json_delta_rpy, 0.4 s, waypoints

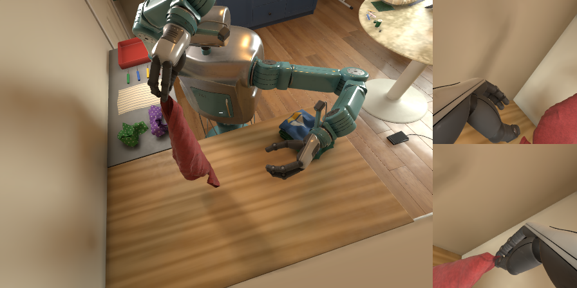R 536 104 512, 49 -24 -84, 87 15 46, 0, tips 15 38 125, 21 51 126, 4 44 124. L 485 351 281, 29 -92 -26, -95 -31 0, 44, tips 15 -17 124, 21 -76 125, 4 -76 126. Base. Camera 789 379 818, -46 -30 -83, -39 91 -12

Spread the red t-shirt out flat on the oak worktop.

{"right": {"position": {"x": 0.4, "y": -1.3, "z": -0.1}, "rotation": {"roll": -0.1, "pitch": 0.0, "yaw": 5.4}, "thumb": {"thumb_x": 4.9, "thumb_y": 38.6, "thumb_z": -22.4}, "index": {"index_x": -3.5, "index_y": -26.7, "index_z": -15.1}, "middle": {"middle_x": 1.3, "middle_y": -10.6, "middle_z": -6.9}}, "left": {"position": {"x": 2.5, "y": -4.4, "z": -1.0}, "rotation": {"roll": -0.4, "pitch": -0.3, "yaw": 0.0}, "thumb": {"thumb_x": -0.2, "thumb_y": 0.7, "thumb_z": 0.0}, "index": {"index_x": 0.2, "index_y": -0.5, "index_z": 0.5}, "middle": {"middle_x": 0.0, "middle_y": 0.4, "middle_z": 0.0}}}
